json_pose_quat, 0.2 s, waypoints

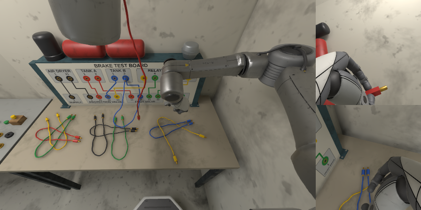R 553 -80 242, 44 35 -83, 0 -92 -39, 12, tips 17 31 122, 18 72 124, 7 47 80, -11 44 71. L 553 82 723, 86 -47 22, -50 -85 14, 1, tips 18 -39 123, 19 -62 124, 7 -49 67, -11 -47 60. Base. Head -1 47. Camera 136 -1 704, 68 -1 -73, -1 -100 0
{"right": {"position": [0.553, -0.080, 0.242], "rotation": [0.196, -0.955, 0.043, -0.220], "gripper": 0.012, "thumb": [0.017, 0.031, 0.122], "index": [0.018, 0.072, 0.124], "middle": [0.007, 0.047, 0.080], "ring": [-0.011, 0.044, 0.071]}, "left": {"position": [0.553, 0.082, 0.723], "rotation": [0.247, 0.616, -0.111, 0.740], "gripper": 0.001, "thumb": [0.018, -0.039, 0.123], "index": [0.019, -0.062, 0.124], "middle": [0.007, -0.049, 0.067], "ring": [-0.011, -0.047, 0.060]}, "base": [0.000, 0.000, 0.000], "head": [-0.011, 0.821]}

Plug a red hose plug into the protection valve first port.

{"right": {"thumb": [0.016, 0.030, 0.122], "index": [0.018, 0.071, 0.124], "middle": [0.006, 0.047, 0.080], "ring": [-0.011, 0.043, 0.071]}, "left": {"gripper": 0.000, "thumb": [0.018, -0.056, 0.115], "index": [0.022, -0.047, 0.117]}}
